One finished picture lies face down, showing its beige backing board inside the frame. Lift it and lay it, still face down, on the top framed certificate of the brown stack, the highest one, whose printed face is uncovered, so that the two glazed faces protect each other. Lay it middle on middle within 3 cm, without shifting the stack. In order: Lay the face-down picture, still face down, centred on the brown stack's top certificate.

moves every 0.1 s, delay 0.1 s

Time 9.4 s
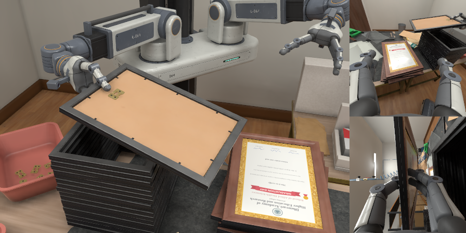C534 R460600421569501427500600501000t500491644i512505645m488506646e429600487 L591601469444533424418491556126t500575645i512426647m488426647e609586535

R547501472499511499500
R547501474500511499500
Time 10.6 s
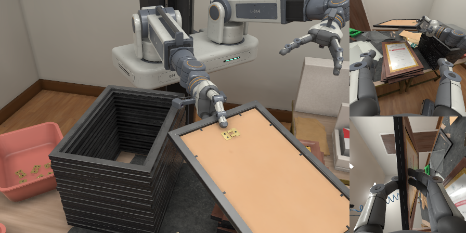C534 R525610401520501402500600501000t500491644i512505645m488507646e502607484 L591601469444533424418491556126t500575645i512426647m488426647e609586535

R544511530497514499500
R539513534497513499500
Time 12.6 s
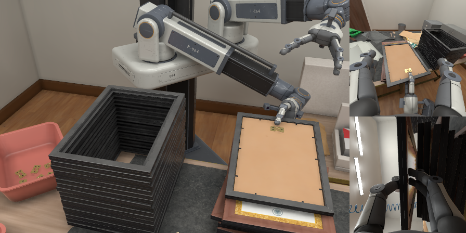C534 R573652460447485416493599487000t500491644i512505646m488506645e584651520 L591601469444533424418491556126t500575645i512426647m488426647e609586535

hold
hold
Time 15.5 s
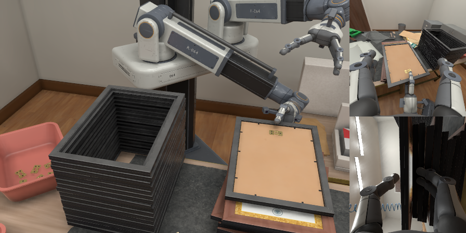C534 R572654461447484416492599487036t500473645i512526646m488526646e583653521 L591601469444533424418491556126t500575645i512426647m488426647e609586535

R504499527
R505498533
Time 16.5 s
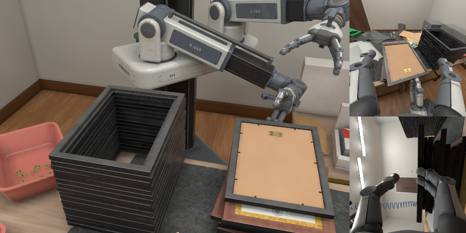C534 R573647470447484416492599487036t500473645i512526646m488526646e583647528 L591601469444533424418491556126t500575645i512426647m488426647e609586535

R495499482m500500501
R495499482
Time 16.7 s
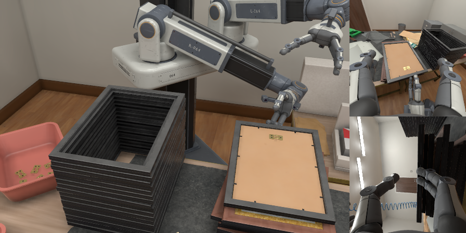C534 R572647466447484416492599487035t500473645i512526646m488526646e582647525 L591601469444533424418491556126t500575645i512426647m488426647e609586535

R495499483m500500501
R496499484
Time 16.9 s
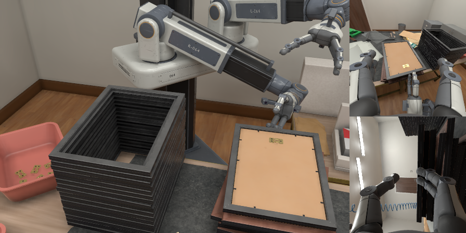C534 R571647463447484416492599487035t500473645i512526646m488526647e582647523 L591601469444533424418491556126t500575645i512426647m488426647e609586535

R497499489
R498499495
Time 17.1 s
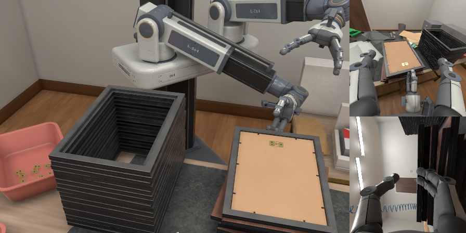C534 R570647460447484416492599487035t500473645i512526646m488526647e581647520 L591601469444533424418491556126t500575645i512426647m488426647e609586535

hold
hold
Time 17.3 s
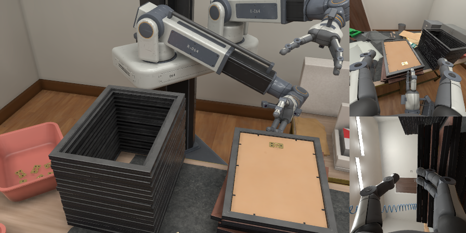C534 R570647459447484416492599487035t500473645i512526646m488526647e581647519 L591601469444533424418491556126t500575645i512426647m488426647e609586535

R501497509504500498500t500495500i500504500m500504500
R503494517507500495500t500487500i500513500m500513500
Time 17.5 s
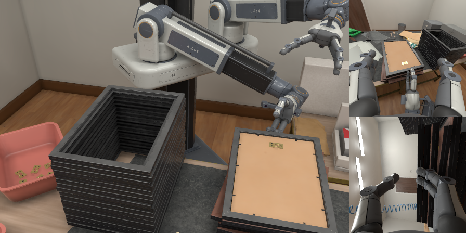C534 R570647460447487416493599489037t500473645i512526646m488526647e581645520 L591601469444533424418491556126t500575645i512426647m488426647e609586535

R505487522510500493500t500485500i500515500m500515499
R506481523512500492500
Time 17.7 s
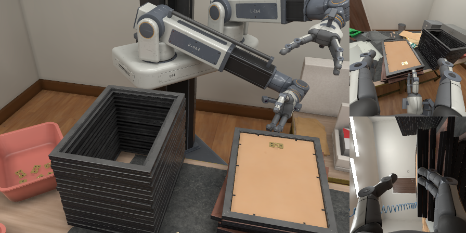C534 R572645465447495415498600496054t500464645i512535646m488535647e582639525 L591601469444533424418491556126t500575645i512426647m488426647e609586535

R506473521513500492500m500506500
R505467517512500492500
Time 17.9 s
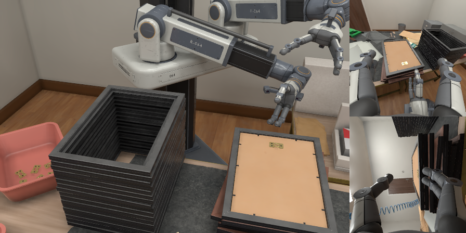C534 R573642468447504415502600503064t500459645i512540646m488540646e582635527 L591601469444533424418491556126t500575645i512426647m488426647e609586535

R504468512510500494500
R503473508508500495500
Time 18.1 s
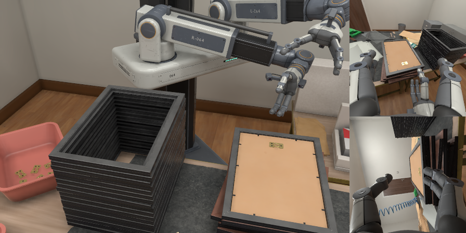C534 R574635472447515416508599512066t500458645i512541646m488541647e582624530 L591601469444533424418491556126t500575645i512426647m488426647e609586535

R501484504
hold
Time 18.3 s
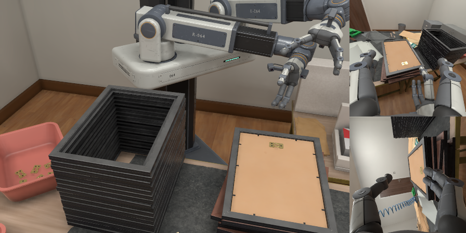C534 R575629473448521417511598518066t500458645i512541646m488541647e583614531 L591601469444533424418491556126t500575645i512426647m488426647e609586535

R499498500
hold
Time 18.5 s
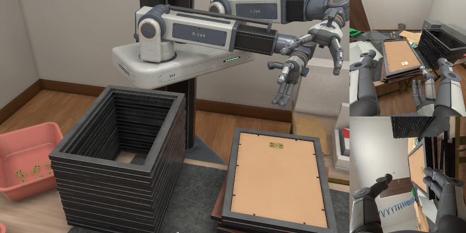C534 R575629473448521417511598518066t500458645i512541646m488541647e583614531 L591601469444533424418491556126t500575645i512426647m488426647e609586535

hold
hold
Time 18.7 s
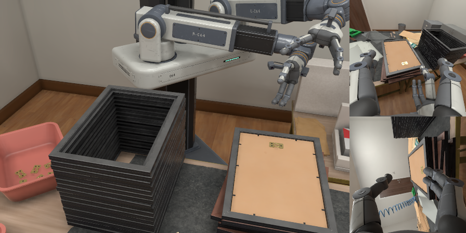C534 R575629473448521417511598517066t500458645i512541646m488541647e583614531 L591601469444533424418491556126t500575645i512426647m488426647e609586535

hold
hold
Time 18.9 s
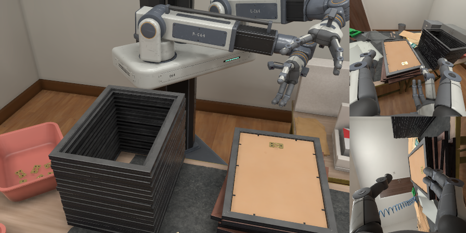C534 R575629473448521417511598517066t500458645i512541646m488541647e583614531 L591601469444533424418491556126t500575645i512426647m488426647e609586535

hold
hold
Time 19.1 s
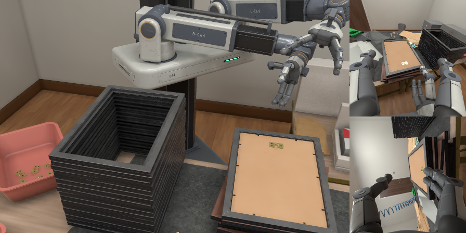C534 R575629473448521417511598517066t500458645i512541646m488541647e583614531 L591601469444533424418491556126t500575645i512426647m488426647e609586535

done
